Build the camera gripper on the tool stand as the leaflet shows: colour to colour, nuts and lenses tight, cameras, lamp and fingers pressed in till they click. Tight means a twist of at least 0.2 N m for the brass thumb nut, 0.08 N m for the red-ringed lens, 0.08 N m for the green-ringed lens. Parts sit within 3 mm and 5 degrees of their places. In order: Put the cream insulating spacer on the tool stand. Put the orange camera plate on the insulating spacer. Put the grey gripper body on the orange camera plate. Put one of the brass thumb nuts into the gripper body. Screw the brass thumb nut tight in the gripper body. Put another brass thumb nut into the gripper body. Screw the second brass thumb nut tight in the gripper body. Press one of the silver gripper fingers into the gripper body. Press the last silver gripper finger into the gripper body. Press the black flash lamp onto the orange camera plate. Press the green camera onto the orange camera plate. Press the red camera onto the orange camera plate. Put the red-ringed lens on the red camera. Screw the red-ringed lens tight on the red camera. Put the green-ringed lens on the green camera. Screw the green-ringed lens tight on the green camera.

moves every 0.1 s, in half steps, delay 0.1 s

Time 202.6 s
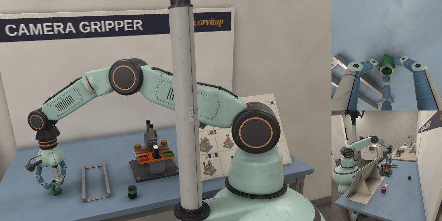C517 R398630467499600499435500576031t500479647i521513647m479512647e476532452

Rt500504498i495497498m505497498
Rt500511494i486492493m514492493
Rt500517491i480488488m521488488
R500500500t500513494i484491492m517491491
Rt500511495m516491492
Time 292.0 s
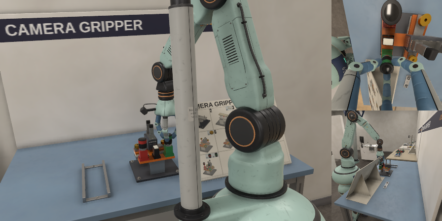C517 R500600499500600499535501594025t500479646i518510646m483510646e542477454

R500498500501604498500
R500498500500602500500
R500498500500604500500
R500498500502606499500i480490489m519487488
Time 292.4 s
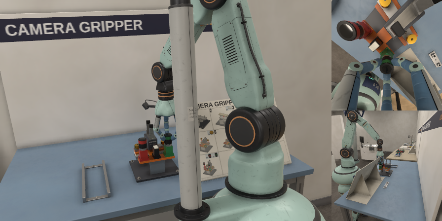C517 R500600499500600499591501541025t500479646i518510646m483510646e542477454

R500498500502606499500
R500498500500606500500
R500498500500606500500
R500498500499600498500
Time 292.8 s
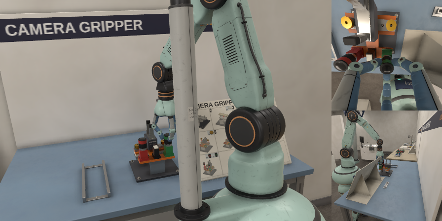C517 R500600499499600499593500464025t500479646i518510646m483510646e542477454

R500498500499562498500
hold
hold
hold
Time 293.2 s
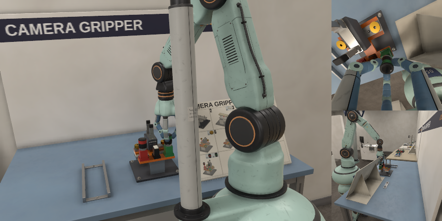C517 R499600499500600499580499440025t500480646i518510646m483510646e542477454

hold
hold
R500496500
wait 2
R500496500500496500500t500508497i490494495m510493495
R500498500500490500500t500499500i499500500m501500500
R500498500500476500500t500498500i502501500m498501500
